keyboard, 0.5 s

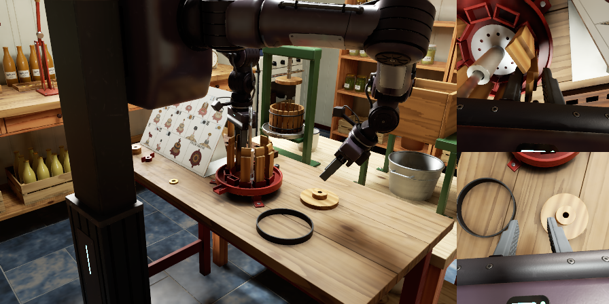R 267 433 929, -49 83 26, 48 0 88, 39. L 42 445 1152, 0 100 0, -41 0 91, 25. Base. Camera 564, 0 38 93, 100 -1 0

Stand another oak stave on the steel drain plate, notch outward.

L> d5 r62 w10 e3
